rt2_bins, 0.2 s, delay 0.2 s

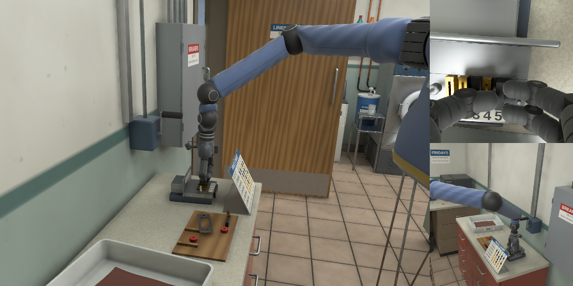R 685 -592 62, 2 2 -100, -14 -99 -2, 4, tips 0 -15 159, 15 11 161, -15 11 160. Camera 676 745 650, -2 -95 -30, -100 1 3

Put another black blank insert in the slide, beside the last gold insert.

0 129 128 129 128 128 128 249 128 121 131 128 133 130 128 134 131
